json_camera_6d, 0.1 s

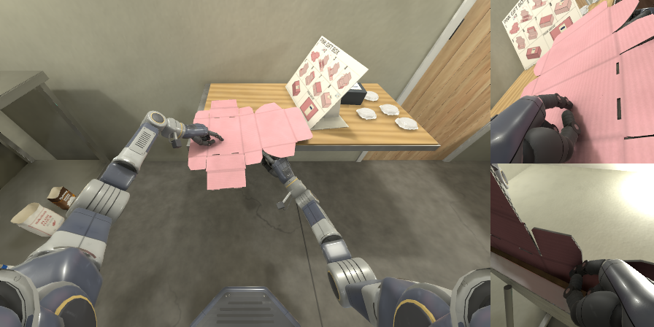R 81 -9 794, -58 -32 75, -22 -82 -53, 0, tips 33 78 94, 29 106 123, 6 41 64, -10 38 58, -22 37 54. L -164 -75 796, 21 54 82, -82 56 -15, 0, tips 33 -78 94, 30 -115 119, 5 -40 64, -10 -38 59, -22 -38 55. Base. Head 0 49. Camera 1314, 0 -66 -75
{"right": {"position": [0.081, -0.009, 0.794], "rotation": [-0.783, 0.474, -0.403, -0.223, -0.819, -0.528], "gripper": 0.000, "thumb": [0.033, 0.078, 0.094], "index": [0.029, 0.106, 0.123], "middle": [0.006, 0.041, 0.064], "ring": [-0.010, 0.038, 0.058], "little": [-0.022, 0.037, 0.054]}, "left": {"position": [-0.164, -0.075, 0.796], "rotation": [0.538, 0.633, -0.557, -0.816, 0.558, -0.153], "gripper": 0.000, "thumb": [0.033, -0.078, 0.094], "index": [0.030, -0.115, 0.119], "middle": [0.005, -0.040, 0.064], "ring": [-0.010, -0.038, 0.059], "little": [-0.022, -0.038, 0.055]}, "base": [0.000, 0.000, 0.000], "head": [-0.001, 0.851]}

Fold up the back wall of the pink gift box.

{"right": {"position": [0.082, -0.030, 0.771], "rotation": [-0.737, 0.511, -0.442, -0.300, -0.834, -0.463], "gripper": 0.000, "thumb": [0.033, 0.078, 0.094], "index": [0.029, 0.108, 0.122], "middle": [0.006, 0.041, 0.064], "ring": [-0.010, 0.038, 0.058], "little": [-0.021, 0.037, 0.054]}, "left": {"position": [-0.164, -0.070, 0.800], "rotation": [0.539, 0.634, -0.555, -0.821, 0.543, -0.177], "gripper": 0.000, "thumb": [0.033, -0.078, 0.095], "index": [0.028, -0.109, 0.122], "middle": [0.005, -0.039, 0.064], "ring": [-0.010, -0.038, 0.059], "little": [-0.022, -0.038, 0.055]}, "base": [0.000, 0.000, 0.000], "head": [0.000, 0.852]}
